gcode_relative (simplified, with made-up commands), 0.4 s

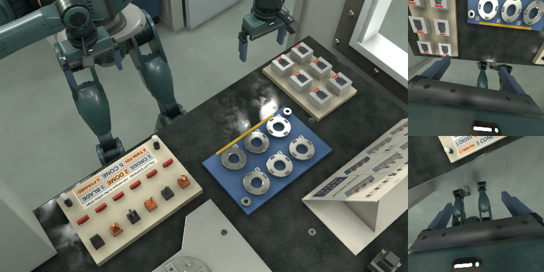R 332 -117 257, 0 0 -100, 0 -100 0, 110. L 450 307 226, 0 0 -100, 0 -100 0, 110. Base. Camera 1093 -218 1085, -47 25 -85, 50 87 -2

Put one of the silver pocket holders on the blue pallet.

M100 (base) -2.1 10.3 10.5
